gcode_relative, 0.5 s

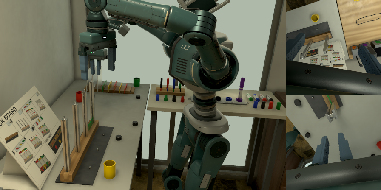R 484 -212 306, 0 0 -100, 87 -49 0, 20. L 496 354 490, 0 0 -100, 70 71 0, 110. Base. Camera 538 1233 763, -19 -91 -37, -98 19 3

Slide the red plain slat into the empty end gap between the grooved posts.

T1 G91 G1 X-48.2 Y-126.6 Z-40.0
